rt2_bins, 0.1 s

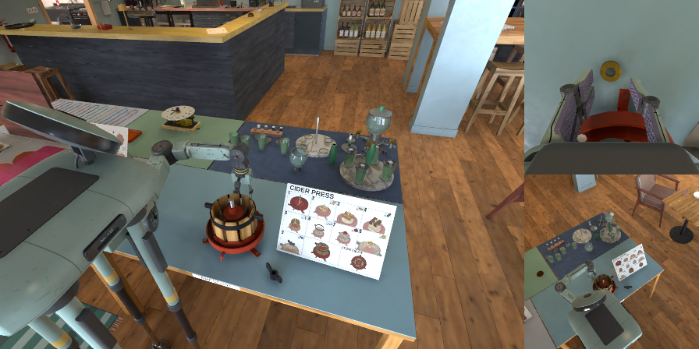R 603 -251 67, -1 0 -100, 8 -100 0, 50. Base. Camera -280 -662 952, 74 26 -62, 31 -95 -4

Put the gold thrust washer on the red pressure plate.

0 128 128 127 128 128 128 149 128 128 128
